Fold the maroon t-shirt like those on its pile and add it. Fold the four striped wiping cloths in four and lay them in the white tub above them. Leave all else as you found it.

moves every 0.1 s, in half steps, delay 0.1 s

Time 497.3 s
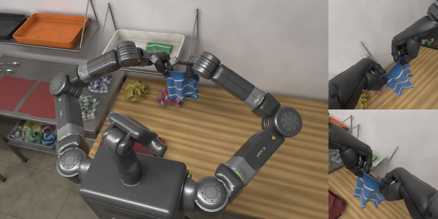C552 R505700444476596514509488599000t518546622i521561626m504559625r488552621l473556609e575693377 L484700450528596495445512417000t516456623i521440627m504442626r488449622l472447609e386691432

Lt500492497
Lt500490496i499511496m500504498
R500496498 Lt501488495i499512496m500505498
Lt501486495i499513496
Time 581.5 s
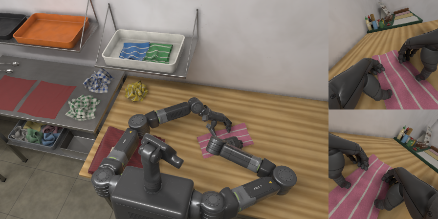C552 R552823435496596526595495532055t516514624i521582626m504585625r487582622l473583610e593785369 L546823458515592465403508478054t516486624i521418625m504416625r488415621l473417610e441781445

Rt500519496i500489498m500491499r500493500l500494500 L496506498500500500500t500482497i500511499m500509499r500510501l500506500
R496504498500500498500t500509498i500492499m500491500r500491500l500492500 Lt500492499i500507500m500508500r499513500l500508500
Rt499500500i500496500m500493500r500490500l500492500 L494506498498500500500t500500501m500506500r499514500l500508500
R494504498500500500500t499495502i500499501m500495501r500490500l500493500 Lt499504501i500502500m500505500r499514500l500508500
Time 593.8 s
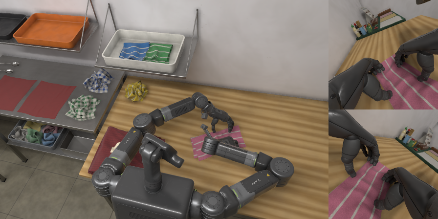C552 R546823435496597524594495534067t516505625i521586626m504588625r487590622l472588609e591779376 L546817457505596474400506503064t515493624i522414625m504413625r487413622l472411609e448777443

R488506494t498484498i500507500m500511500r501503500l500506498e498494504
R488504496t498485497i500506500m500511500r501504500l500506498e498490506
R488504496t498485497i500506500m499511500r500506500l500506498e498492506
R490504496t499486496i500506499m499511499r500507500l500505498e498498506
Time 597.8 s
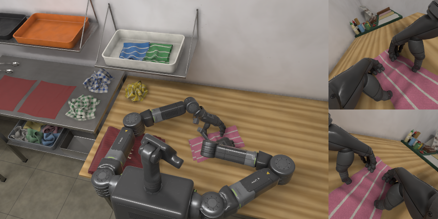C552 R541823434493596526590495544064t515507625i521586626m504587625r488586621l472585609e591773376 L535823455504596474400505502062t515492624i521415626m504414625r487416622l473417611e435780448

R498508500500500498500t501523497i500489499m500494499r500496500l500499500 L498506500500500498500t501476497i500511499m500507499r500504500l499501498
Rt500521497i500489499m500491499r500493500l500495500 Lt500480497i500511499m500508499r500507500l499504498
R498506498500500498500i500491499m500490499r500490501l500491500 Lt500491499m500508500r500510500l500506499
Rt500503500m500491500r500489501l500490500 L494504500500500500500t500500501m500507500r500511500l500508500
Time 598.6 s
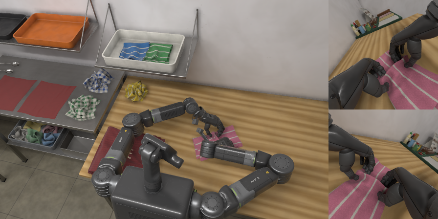C552 R541823435495596526589492544028t516529623i521571625m504572624r488575622l472573609e591774377 L535823455507596474400508502029t515472623i521429625m504427625r488427621l472427609e434781448

Rt499494501i500500501m500500501r499500500l500501500 Lt500505502i500500501m500501501r499501500l500499500
Ri500499500m500498500r499496500 L494506500500500500500t500502501m500500501r500505500l500504500
R498506496500500500500t499499501i500498500r500497500l500498500 L494506500500500500500t500496499i500505499m500502499r500506500l500506500
Rt499500500i500497499m500499500r500493500l500495500 L496506500500500498500t500489498i500508498m500505499r500507500l500506500
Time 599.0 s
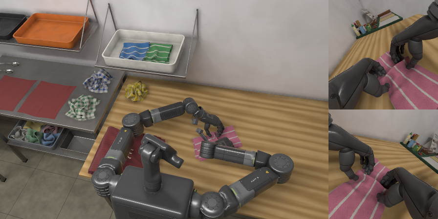C552 R541823435496596527589491544031t516525624i521571626m504571625r488574622l472574609e591774377 L535823455508596474400509502029t516472623i521430626m504427625r488430621l472429609e433781448

R498506496500502498500t500508499i500494499m500498500r500491500l500494500 Lt501486497i500509498m500506499
R498506496500502498500t501516496i500490498m500496499l500495500 L496506500500500498500t501485496i500508498m500505499
R498506496500500498500t501519495i500489498m500495499r500497499 L494506502500500498500t501488496i500508498m500505499r500505500l500503500
R496506496500500498500t501515495i500491498m500495499r499497499l500497500 L494504502498500498500t500492497m500505499r500505500l500503500
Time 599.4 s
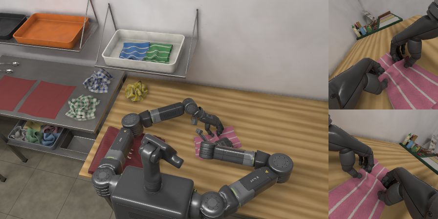C552 R541823434498596528589489544010t517539621i521561624m504567624r488569622l472568609e590774378 L535823455510596474401511502006t517457620i521439623m504433624r488433621l472433609e432782448

R496506496502500498500t500509497i499493498m500495499l500496500 L494504502498498498500t500494498i500505499m500505499r500502500l500504500
Rr499499500l500496500 L494504502500498498500i500505499r500502499
R496504496500500498500t500505499i500494499m500496500l500496500 Lt501494498i500506499m500503500r500502499l500502500
Rt501506498i500494499m500497500 L496504502500500500500t501493498i499507499r500502500l500502500
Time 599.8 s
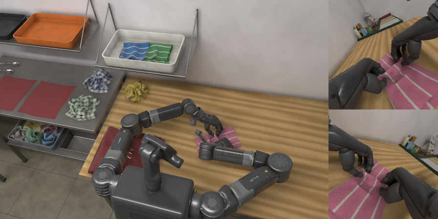C552 R541823434500596529589487544002t516544620i520559623m504563624r488569621l472563609e590774378 L535823455512596474401513502003t516456620i521440624m504437624r488434621l472437609e431783449

R498504496i500493499m500497500l500498500 Lm500503500r500501500
Rt500506498l500498500 Lt500494498l500502500
Rm500497500 Lt500493498i500507498m500503500l500503500
Rt501508497i500492497m500496499l501498500 Lt501490496i500508497m500504499
Rt501509497 Li500509497
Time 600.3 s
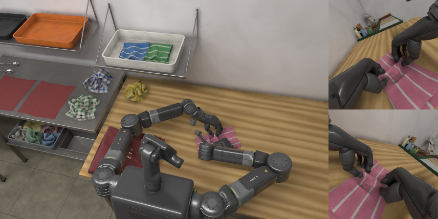C552 R541823434500596529589486544002t516543621i521558625m504562624r488569621l472560609e590774378 L535823455512596474401514502002t516457621i521440625m504438624r488435621l472440609e431783448

Ri499491497r500499500l500498500
Rm500496499l500499500 L494504502m500504499
Rt500510496l500499500 Lt501490496
Rt501510496
Rm500496499
Lm500505499
Ri500490497l500499500
Lt501489496
Ll500501500
R498502496i500490496 L496504502i500510497
R498494496t501511496m500495499 L496494502
R500480496 L498482502500498502500m500505498r500501500
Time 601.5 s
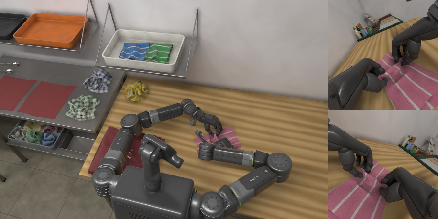C552 R541823434500596529589486544001t517544621i521558625m504560624r488568621l472557609e590774378 L535823455512596474401514502002t517456622i521440625m504439625r488435621l472442609e431783449

R500468498500498502500 L500470502t500489495i499511496m500505498l500501500
R502462498i499489496r500499500l500499500e504474490 L500460500500498500500t500488495m500505498
R502462498i499488496 L500462500500498500500e504474502
R502464500m500496499 L498464500r500501500
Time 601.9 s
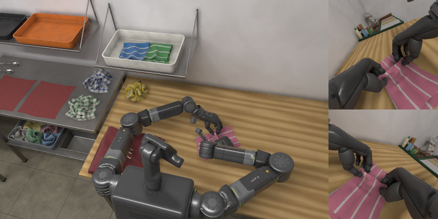C552 R542818434499596529589487545000t517544621i521559625m504559624r488567621l472557609e591770377 L535818455512596474401513501001t517456622i521440625m504440624r488436621l472443609e431780449

R500474500t501511495 L498474500
Rt501512495l500499500 L498486500
Ri499488496
hold
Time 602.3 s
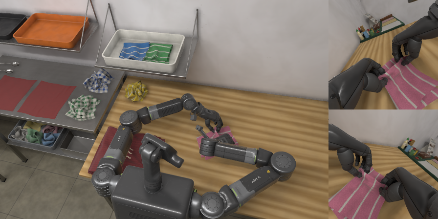C552 R542814434499596529589488545000t517544622i521559625m504558625r488567621l472556609e591769376 L536814455512596474401513501001t517456622i521440625m504440624r488437621l472443609e431777449

Rm500496498
R502494498500498500500t501513495 L500494498500498500500
R510482500500494500500i500487496 L504484498500494500500
R520468500500488500500 L510468496500490500500
R530452500500484500500i499487495l500499500 L514452494500484500500
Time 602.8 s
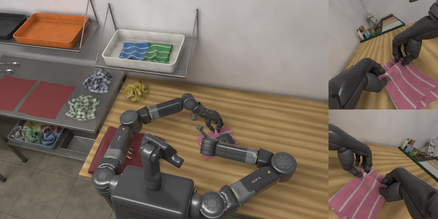C552 R544812435498596529587488547000t517544622i521558626m504558624r488567621l472555609e593767373 L536812455513596474401513498001t517456622i521440625m504440624r488437621l472443609e432776449

R532444500500480500500t500514494m500495498 L516442492500480500500
R524440500500480500500 L510440494500478500500
R514442500500478500500i499487495 L502442496500478500500
R504444500500476500500 L494444494500476500500e484448500
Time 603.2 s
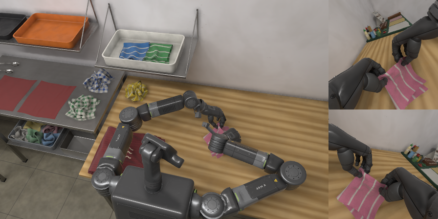C552 R549802435494596528581488558000t517544622i521558626m503557624r488567621l472555609e597764361 L540801454516596476402512485001t517456622i521440625m504440624r488437621l472443609e432767449

R500444498500476500500 L488446492500476500500e478444500
R498444496500476500500 L482446486500476500500
R498448496500476500500e506486466 L478450484500476500500
R498450496500474500500 L474450482500474500500
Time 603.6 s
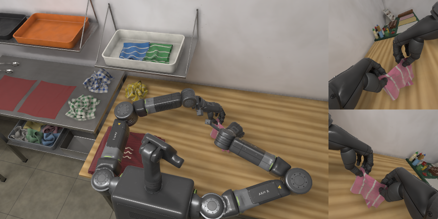C552 R550791435490596526570488571000t517544622i520558626m503557624r488567621l472555609e598762355 L538791453519596479406512469001t516456622i521440625m504440625r488437621l472443609e427756449

R494452496500474500500 L472452482500474500500
R490456498502476500500 L468456484500476500500
R484460500502476500500 L462458487500476500500
R472460502500476500500 L452460487500476500500
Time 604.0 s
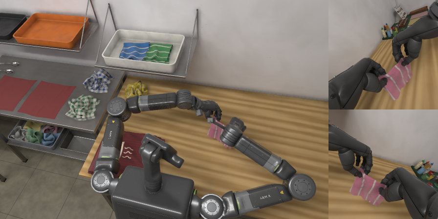C552 R548783434485596524557488581000t517544622i520558626m503557624r488567621l472555609e598760351 L533783450523596483412512453001t516456622i521440625m504440625r488437621l472443609e420747448

R460460505500476500500 L442460489500476500500
R450462507500476498500 L434462491500476500500e446456485
R444466509500476498500 L430464493500476500500
R440466509500476500500 L428466495500476502500
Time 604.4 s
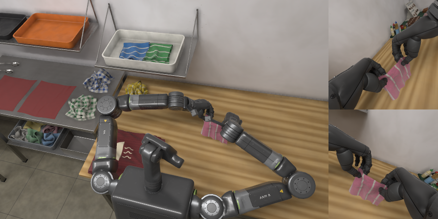C552 R540775436482596521542488590000t517544622i520558626m503557624r488567621l472555609e597757356 L522775448526596487421513440001t516456622i521440625m504440625r488437621l472443609e409738445

R440468511500478500500 L428470497500476502500
R442472513500480500500e483476536 L432470499500480500500
R444474513500482500500e481476540 L434472501500482500500
R444474513500484500500e481478540 L436472503500484500500
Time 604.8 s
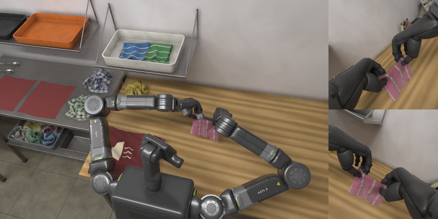C552 R529770438479596519528488595000t517544622i520558626m503556624r488567621l472555609e594752364 L509770447528596491431513428001t516456622i521440625m504440625r488437621l472443609e398734441

R444476513500486500500 L436476503500486502500
R442476515500486500500m501497499 L434476505500486502500
R438478517500486500500 L432478505500486502500
R438480517500486500500 L430478507500486500500
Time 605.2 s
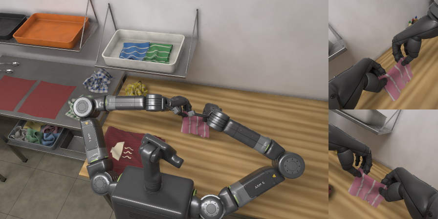C552 R518765441477596516518488598000t517544622i520558626m504557624r488567621l472555609e589748373 L497765448528596494439513422001t516456622i521440625m504440625r488437621l472443609e388732438

R440482517500488500500 L434480507498488500500e446500479
R452486513500490500500 L446486507498490500500
R466490510500494500500 L464490505500494502500
R484494504 L482496502
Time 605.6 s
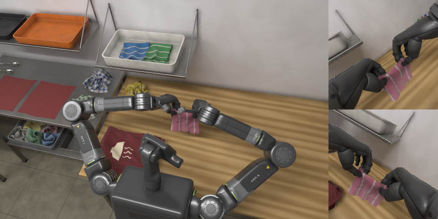C552 R507762444476596514510488599000t517544622i520558626m504557624r488567621l472555609e584745380 L486762450529596495446513417001t516456622i521440625m504440625r488437621l472443609e379733435

L494496500
hold
L500496498500500500500
L498498498
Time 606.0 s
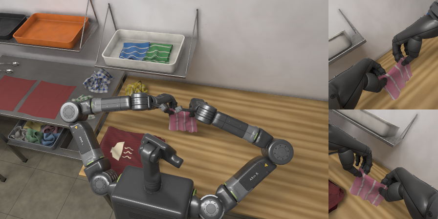C552 R506762444475596514509488599000t517544622i520558626m504557624r488567621l472555609e583745381 L484762450528596496446512417001t516456622i521440625m504440625r488437621l472443609e379733435

hold
hold
hold
hold
R500494498 L500492498
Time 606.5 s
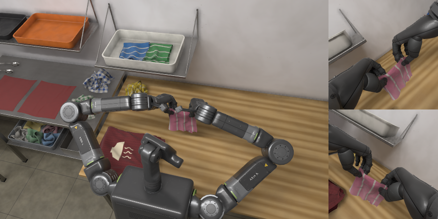C552 R505762444475596514509488599000t517544622i520558626m504557624r488567621l472555609e583745381 L484762450529596496447512416001t516456622i521440625m504440625r488437621l472443609e379733434

R500484496e498496502 L498482496e504502506
R500472496e496492502 L498470496502500500500e506500510
R500462494502500500500e494484500 L498460496e506492508
R500456496e492476498 L498454496e506482502
